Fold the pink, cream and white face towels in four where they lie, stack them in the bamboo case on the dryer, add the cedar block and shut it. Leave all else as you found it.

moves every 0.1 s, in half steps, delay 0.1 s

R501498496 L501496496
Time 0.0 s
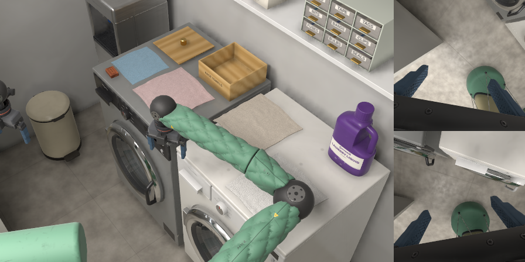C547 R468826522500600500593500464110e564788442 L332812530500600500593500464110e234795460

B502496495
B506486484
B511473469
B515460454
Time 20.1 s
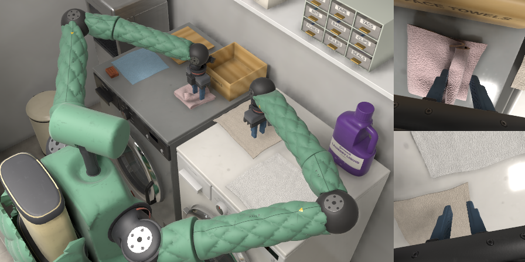C547 R550828545501600500418500443027e586774424 L495847619500600500557500418040e373773646

L505468489500508500500
L511446483500518500500e521478494
L516436473500528500500e528472491
L521438463502544499500e536474492
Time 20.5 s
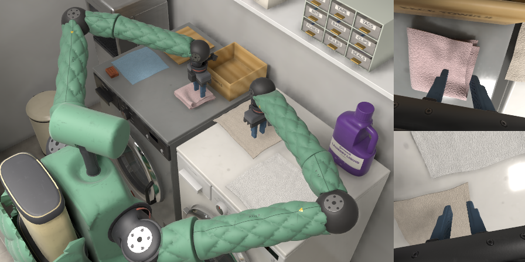C547 R550828545501600500418500443027e586774424 L496840617500600499549500413040e374771645

L526456453500556500496e547484495
L532472449500568500500e555492497
L535482446500574500493e561496497
L535488446500576500500e563500498
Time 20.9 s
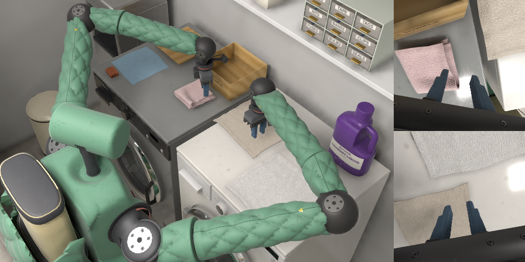C547 R550828545500600500418500443027e586774424 L502832608500600500509500400033e380766644

L536486442500578500496e566500496
L536486442500578500500e566502496
L534488441500580500500e566504494
L533488445500574500500e564506494
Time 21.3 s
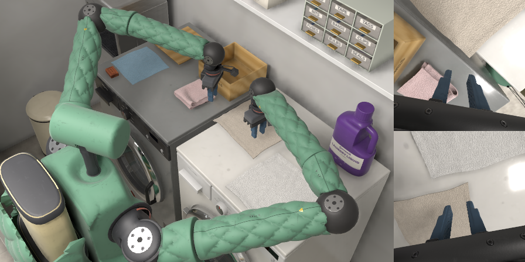C547 R550828545501600500418500443027e586774424 L511830595500600500448500415029e395765643

L529488450500568500500e558506494
L524490461501554498500e547506495
L516492473501536498500
L506496487500516500500
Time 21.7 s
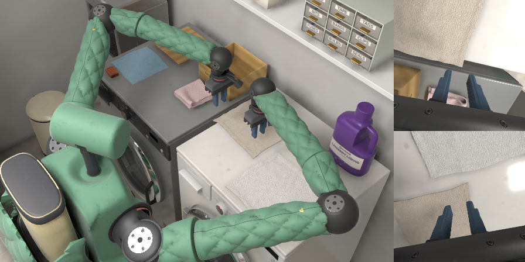C547 R550828545500600500418500443027e586774424 L516828588500600500420500439029e402765642

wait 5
L498498499
hold
hold
hold
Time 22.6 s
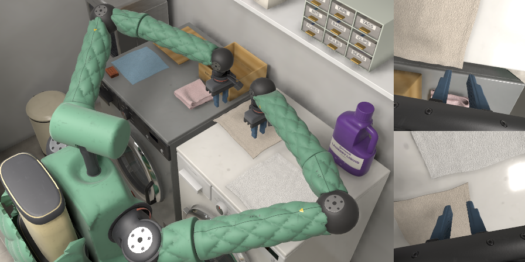C547 R550828545500600500418500443027e586774424 L517828587500600500418500443029e403765642

R495520496 L500520500
R492546493 L502546501500502500500
R490576493 L506574502e522538509
R490592493e512546508 L508590502e526542510
R492590493e512544510 L504588501e524542509
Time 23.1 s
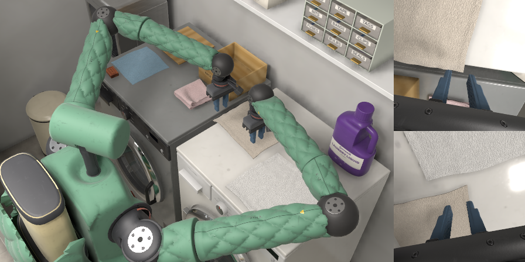C547 R549837544500600500418500443027e587779424 L517837587500600500418500443029e405769643

R495570496e510536509 L502572499e521536508
R495548496 L499546498
R498524499500500500487 L499524498501500498485
R502508501 L504508501
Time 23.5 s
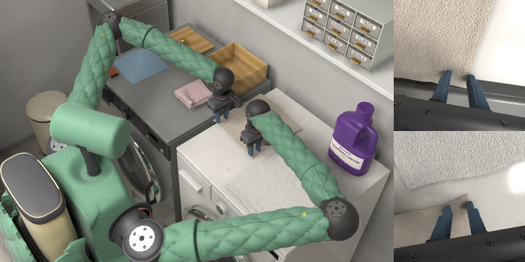C547 R548853543500600500418500443027e589785425 L518853588500600500418500443029e408775644

R507500504500500500490 L507502504500500500490
R510502507500500500490 L510502507499500502492
R510500507500500500493 L510502507500500500491
R507500504500500500492 L507502504500500500490
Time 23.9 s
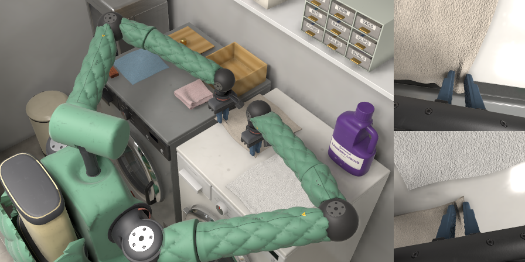C547 R549854544500600500418500443017e589786426 L519854588500600500418500443019e409776644

R502500501500500500495 L502502501500500500494
R501500498
hold
hold
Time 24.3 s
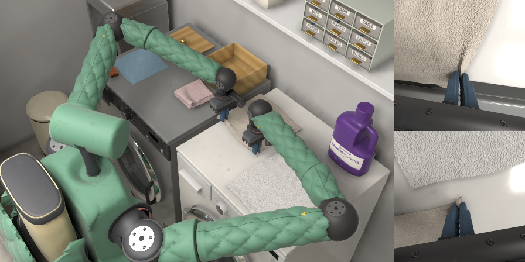C547 R550854545500600500418500443004e589786426 L520854589500600500418500443005e409776644

hold
R506474502 L503476503
R512448508 L510450507500500500490e509484492
R523434515 L523434515e514478489
R531438522 L533436522e524482488
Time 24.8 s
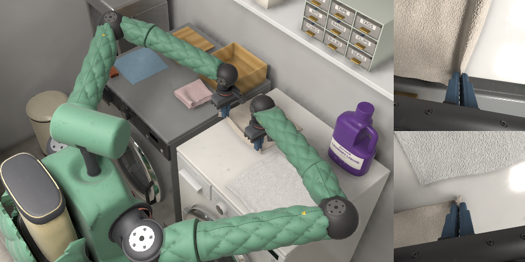C547 R552848546500600500418500443004e589784426 L522848591500600500417500444004e409774644

R545444530 L545444532e533488489
R556456537 L554456537e541494487
R564466544 L564466544e550500486
R567476547 L567476547e556506485
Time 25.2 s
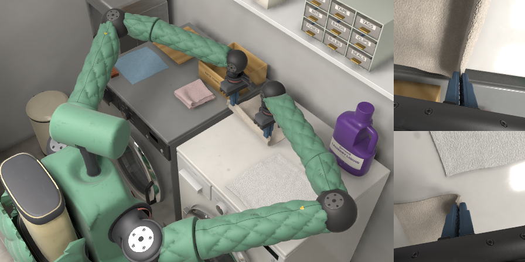C547 R562837553500600499418500443004e588780429 L532838598500600500417500444004e413770642

R567488547 L567488547e558512486
R566500544 L566498546e560518486
R564512544 L566510544e563522485
R561520541 L560522543e560528486
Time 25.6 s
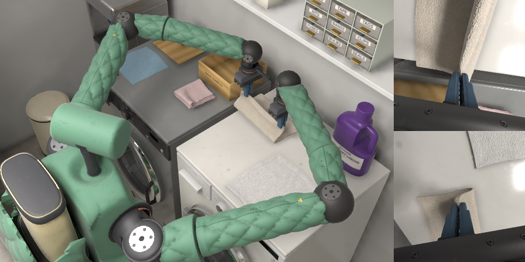C547 R576836563500600499418499443004e587780436 L546836608500600500417500444004e422771639

R552530536 L552532534e553532489
R542538527 L540538528e548536491
R526546518 L526544518e539536495
R516546511502500499516 L515546513500500500516e532536497
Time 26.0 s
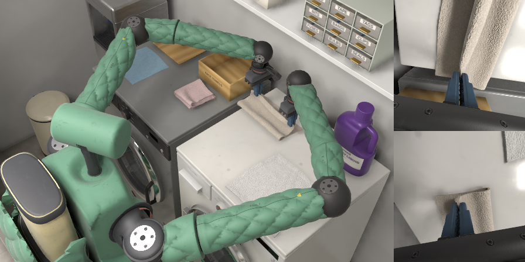C547 R586844571500600499418500443004e587784443 L557844615500600500417500444004e431775637

R510528507 L510528507
R511508505500502500526 L510508507500500500521
R510492507 L511494505
R510492507500500500500 L509494505
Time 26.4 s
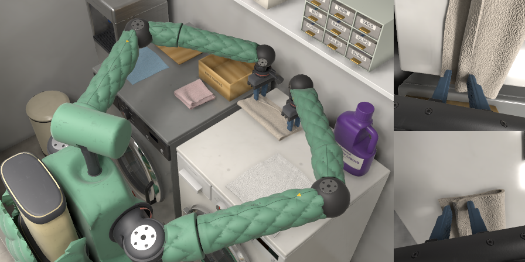C547 R589849573500600500417500444030e587788445 L560849617500600500417500444030e434778637

L505496504
hold
hold
hold
hold
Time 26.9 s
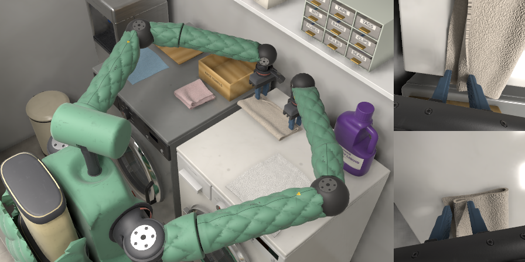C547 R590848573500600500418500443030e587788447 L561849618500600500417500444030e436779636

hold
R498498499
hold
R498496501
R498496499
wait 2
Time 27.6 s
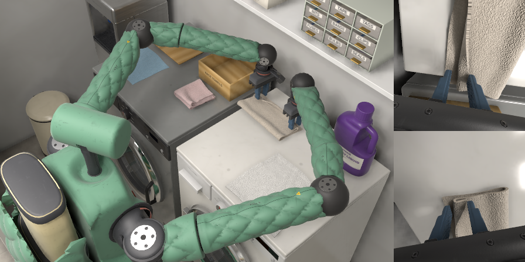C547 R590848574500600500418500443030e587788447 L561849618500600500417500444030e435779636

hold
R500482500 L500482500501496498500
R501466498 L502468499501488498500
R498450485 L507450490500476500500
R492448462e500482479 L514444473500462500503e535476475
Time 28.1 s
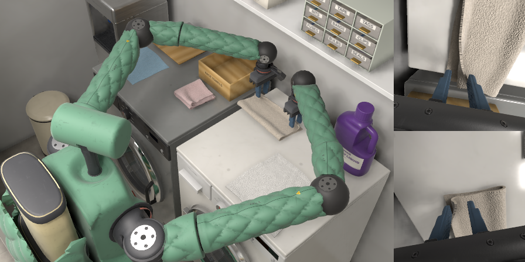C547 R590844573500600500418500443030e587787447 L561845618501600500421500439030e435778636

R484456428e504484445 L523448449502448501503e545470467
R472468398e508492415 L530458426500438500504e556472460
R467480378500498500500e507504398 L532470412500432500500e560478459
R464486373e505508391 L534476406500428500503e562478453
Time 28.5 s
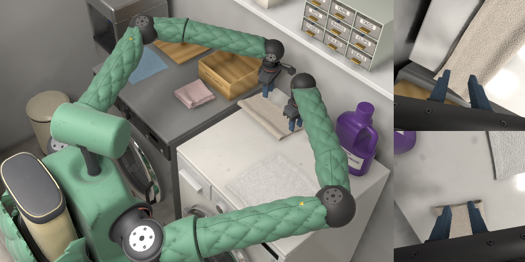C547 R586837557500600500418500443030e588782433 L567836607500600500450500413034e441770631

R464486375e499510391 L535478404500426500500e565478450
R462488374e495512390 L535478404500426500500e564478446
R461486370e490514386 L533478403500426500500e565476442
R461486370e484518385 L533476403500426500503e561476441
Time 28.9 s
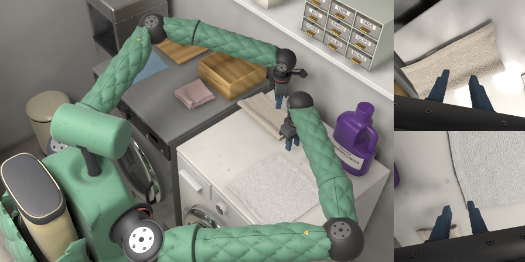C547 R580834531501600500418501443030e587782408 L575832587500600500501500400037e451763621

R460486374e479520387 L531478409498430499500e559478440
R460486374e473522386 L529480417499434498500
R462486374498498501500e468526388 L521484437501450498500
R460486374e462530382 L512488458500466500500
